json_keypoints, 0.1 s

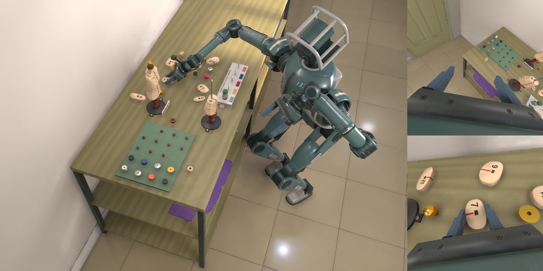R 569 -544 17, 64 -36 -68, -49 -87 -1, 43. L 433 258 397, 72 -13 -68, -17 -98 0, 91. Base. Camera 1108 1055 1585, -27 -56 -78, -90 44 0
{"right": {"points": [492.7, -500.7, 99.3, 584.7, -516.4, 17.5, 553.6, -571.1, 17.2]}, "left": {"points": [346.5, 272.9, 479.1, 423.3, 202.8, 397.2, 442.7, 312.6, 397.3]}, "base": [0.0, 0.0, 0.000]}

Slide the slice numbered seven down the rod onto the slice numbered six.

{"right": {"points": [492.3, -500.0, 120.8, 581.9, -519.6, 39.0, 556.0, -565.7, 38.7]}, "left": {"points": [346.2, 273.1, 479.0, 423.0, 203.0, 397.2, 442.5, 312.8, 397.3]}, "base": [0.1, 0.1, 0.000]}
